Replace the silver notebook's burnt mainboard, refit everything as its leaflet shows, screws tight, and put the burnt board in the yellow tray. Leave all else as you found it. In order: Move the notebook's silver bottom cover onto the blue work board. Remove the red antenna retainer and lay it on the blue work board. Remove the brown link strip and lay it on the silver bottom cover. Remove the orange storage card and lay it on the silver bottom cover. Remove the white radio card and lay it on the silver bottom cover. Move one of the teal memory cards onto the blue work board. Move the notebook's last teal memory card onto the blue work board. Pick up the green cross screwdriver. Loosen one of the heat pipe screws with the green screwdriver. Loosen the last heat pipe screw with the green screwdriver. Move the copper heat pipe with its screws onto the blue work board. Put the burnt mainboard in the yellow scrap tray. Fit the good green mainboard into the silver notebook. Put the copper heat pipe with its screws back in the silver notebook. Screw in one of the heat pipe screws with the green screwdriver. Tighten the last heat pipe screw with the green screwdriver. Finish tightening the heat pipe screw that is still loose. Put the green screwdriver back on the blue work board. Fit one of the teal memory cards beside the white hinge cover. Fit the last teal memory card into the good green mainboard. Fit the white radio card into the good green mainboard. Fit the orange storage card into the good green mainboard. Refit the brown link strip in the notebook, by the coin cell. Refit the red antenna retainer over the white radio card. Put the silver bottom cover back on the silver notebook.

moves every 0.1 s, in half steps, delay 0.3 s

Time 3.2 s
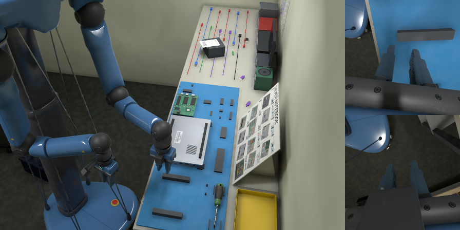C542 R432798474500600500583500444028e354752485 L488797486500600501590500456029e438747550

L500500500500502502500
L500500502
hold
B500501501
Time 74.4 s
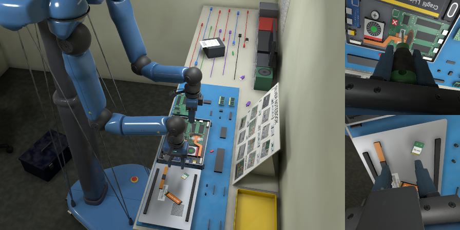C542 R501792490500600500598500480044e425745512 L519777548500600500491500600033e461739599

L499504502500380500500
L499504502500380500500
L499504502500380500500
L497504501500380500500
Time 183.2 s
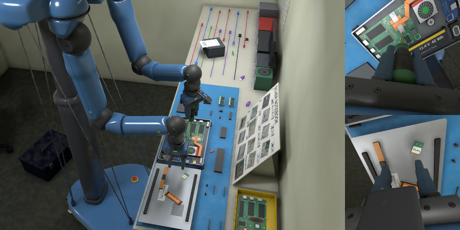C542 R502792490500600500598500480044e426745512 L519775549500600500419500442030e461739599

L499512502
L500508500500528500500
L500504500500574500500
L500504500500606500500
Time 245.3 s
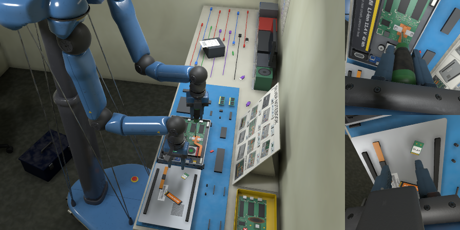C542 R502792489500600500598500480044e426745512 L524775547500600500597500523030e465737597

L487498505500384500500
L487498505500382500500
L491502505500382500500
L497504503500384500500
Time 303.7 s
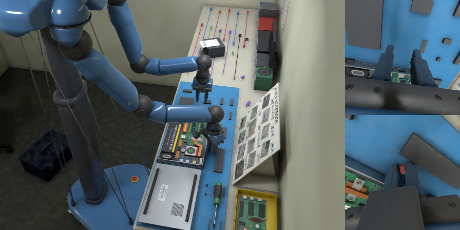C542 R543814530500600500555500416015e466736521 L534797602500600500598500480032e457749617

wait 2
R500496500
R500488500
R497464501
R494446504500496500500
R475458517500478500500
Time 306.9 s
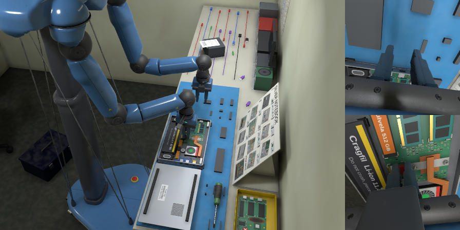C542 R513810550500600499598500480010e438748523 L534797602500600500598500480032e457749617

hold
hold
hold
R499498502500500500506
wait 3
R500490500
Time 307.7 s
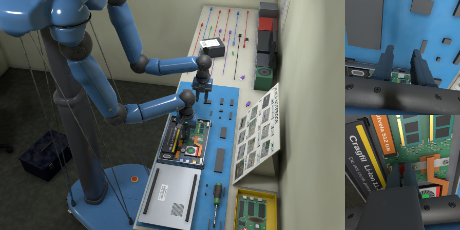C542 R513810550500600499598500480010e438748523 L534797602500600500598500480032e457749617

R500474500
R494468484501500498513
R481478459
R468488433
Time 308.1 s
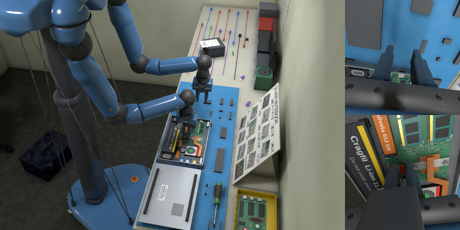C542 R513809550500600499598500480016e438748523 L534797602500600500598500480032e457749617

R463488416
R462488409
R460488408
R460490408499500502500
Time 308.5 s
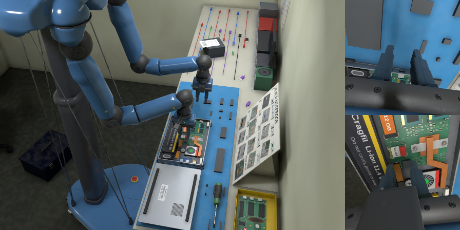C542 R509803539501600500598499480029e430750518 L534797602500600500598500480032e457749617

R460490408
R460490408
R460492408
R459492405
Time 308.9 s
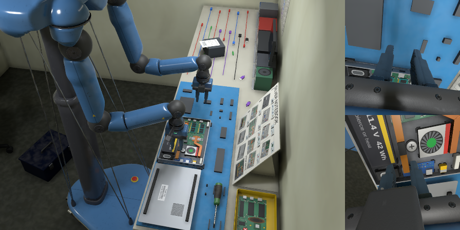C542 R501801522500600500598500480029e422751516 L534797602500600500598500480032e457749617

R459492405
R461492406
R461494406
R460494408
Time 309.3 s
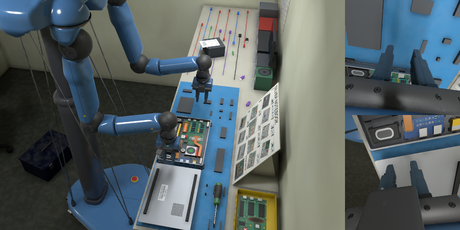C542 R491799499500600500598500480029e414752516 L534797602500600500598500480032e457749617

R461494406
R462496404
R459498405
R464500414
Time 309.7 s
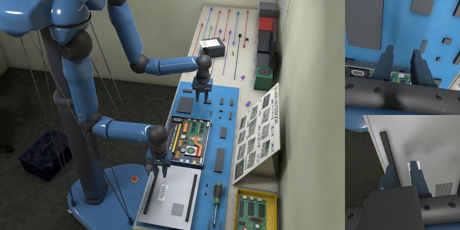C542 R482797478500600500598500480029e414752516 L534797602500600500598500480032e457749617

R473504429
R482504452
R492502479
R498500495
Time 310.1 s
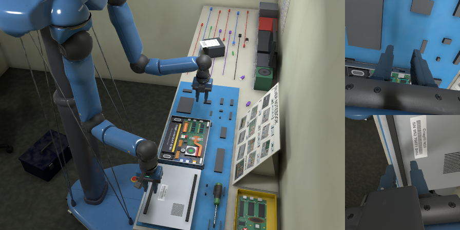C542 R475797461500600500598500480029e417752514 L534797602500600500598500480032e457749617

R500498500500500500500
hold
R500500500
R499518497
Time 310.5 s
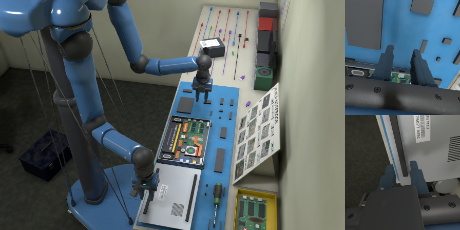C542 R473797455500600500598500480029e418751512 L534797602500600500598500480032e457749617

R497550497
R497558497
R498540499
R500520500
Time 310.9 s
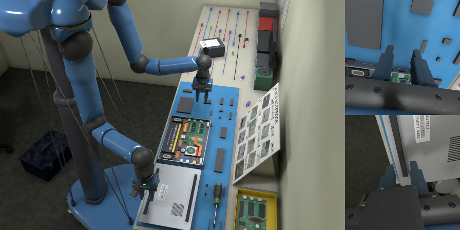C542 R473800454500600500598500480029e418751512 L534797602500600500598500480032e457749617

R500508500
R499504502
hold
R500500500
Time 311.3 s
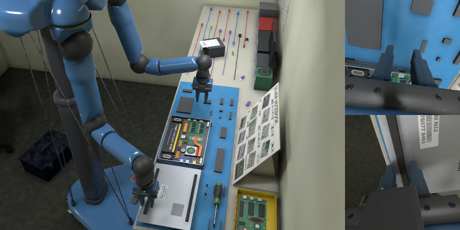C542 R472808454500600500598500480029e418751513 L534797602500600500598500480032e457749617

R501498498500500500478
hold
hold
hold
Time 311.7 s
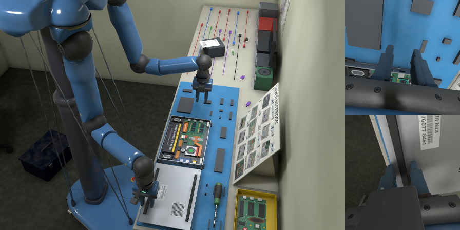C542 R472809454500600500598500480029e418752513 L534797602500600500598500480032e457749617

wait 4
R499496502
R499490502
R500482500
R500476504
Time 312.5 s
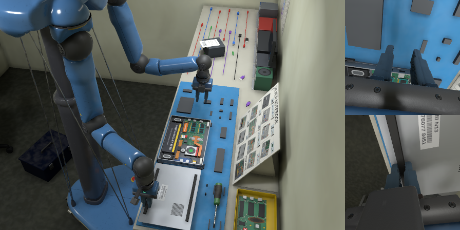C542 R472809454500600500598500480012e418751513 L534797602500600500598500480032e457749617

R505478528
R511486558
R519492581
R519494594
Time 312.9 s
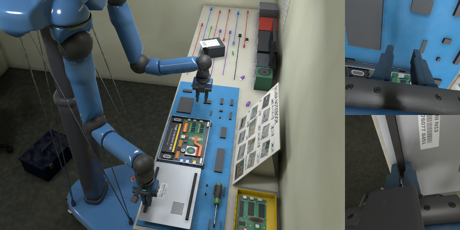C542 R472805455500600500598500480012e417752514 L534797602500600500598500480032e457749617

R519494599
R521496599
R522498598
R520498597
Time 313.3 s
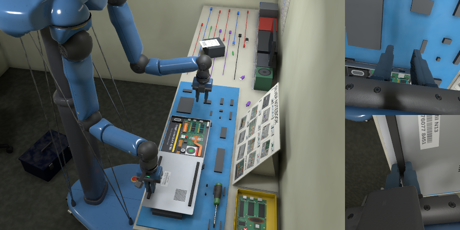C542 R476803471499600499598500480012e412751518 L534797602500600500598500480032e457749617

R521498599
R521500599
R521500599
R521500599
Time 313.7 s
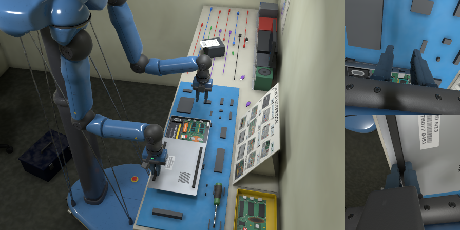C542 R480803492500600499598500480012e405751519 L534797602500600500598500480032e457749617

R521500599
R521502595
R520504583
R515506564
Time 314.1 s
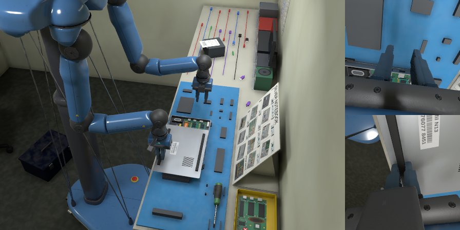C542 R485803514500600499598500480012e405751515 L534797602500600500598500480032e457749617

R509508535
R504510511
R502508501
R500504500
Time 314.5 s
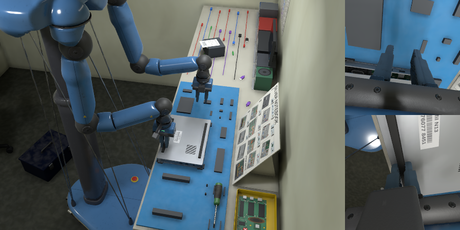C542 R489804533500600499598500480012e411751514 L534797602500600500598500480032e457749617

hold
hold
hold
R500502500
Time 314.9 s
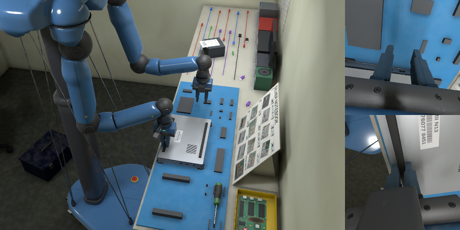C542 R489806533500600500598500480012e411751514 L534797602500600500598500480032e457749617

R500504500
R500506500
R500506500
R500508500
R500508500
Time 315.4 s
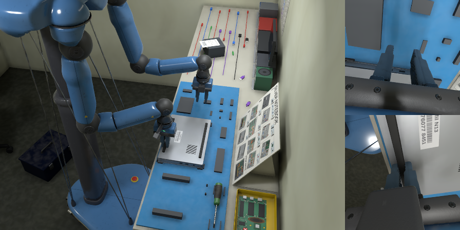C542 R489807533500600500598500480012e411751514 L534797602500600500598500480032e457749617

R500510500
R500514500
hold
hold
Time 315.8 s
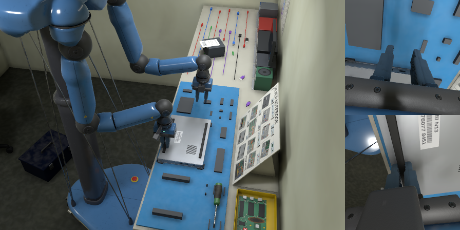C542 R489808533500600500598500480012e411751514 L534797602500600500598500480032e457749617

R500504500
R500496500
R500494500
hold
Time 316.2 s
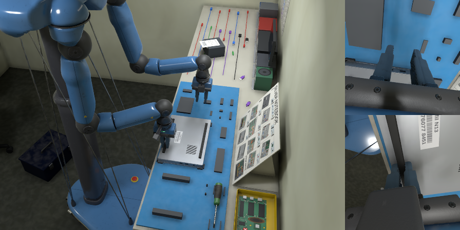C542 R489808533501600500598500480012e411751514 L534797602500600500598500480032e457749617

hold
R500496500
R500498500500500500517
hold
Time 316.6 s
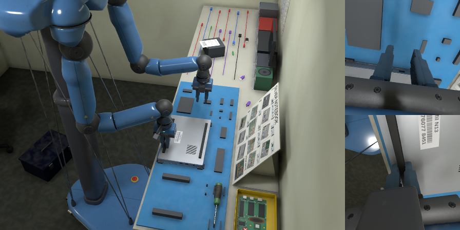C542 R489808533500600500598500480012e411752514 L534797602500600500598500480032e457749617

hold
R500500500
hold
hold
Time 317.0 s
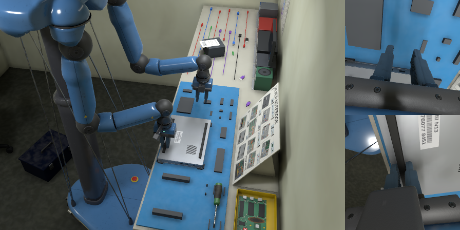C542 R489807533500600500598500480021e411751514 L534797602500600500598500480032e457749617

R500498500
R500490500
R499480497500500500522
R503466488
R506456476
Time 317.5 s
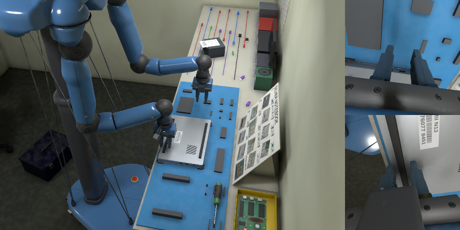C542 R489807533500600500598500480029e411751514 L534797602500600500598500480032e457749617

R513452460
R517452446
R520456436
R520462435
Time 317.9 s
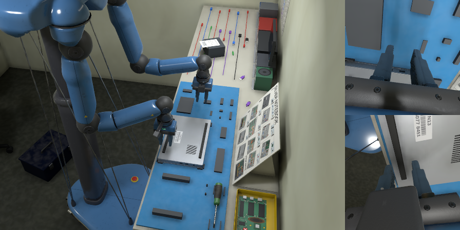C542 R490799529500600500598500480048e412751515 L534797602500600500598500480032e457749617

R519470443
R513478456
R506488476
R501496492
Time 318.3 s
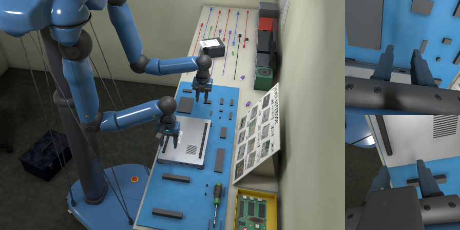C542 R494791517500600501598500480051e416752515 L534797602500600500598500480032e457749617

hold
hold
hold
hold
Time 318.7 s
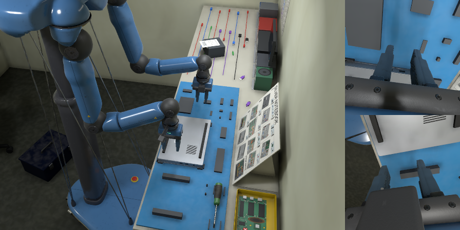C542 R496788511500600501598500480051e419752515 L534797602500600500598500480032e457749617

hold
hold
hold
hold
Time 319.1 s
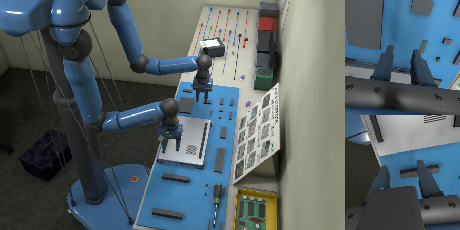C542 R496788511500600500598500480051e419752515 L534797602500600500598500480032e457749617

hold
hold
hold
hold
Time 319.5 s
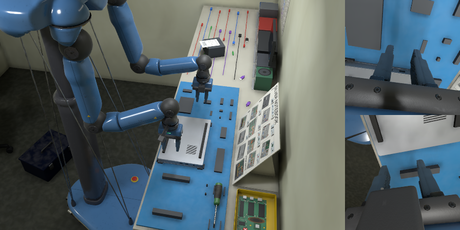C542 R496788511500600500598500480051e419752515 L534797602500600500598500480032e457749617

done
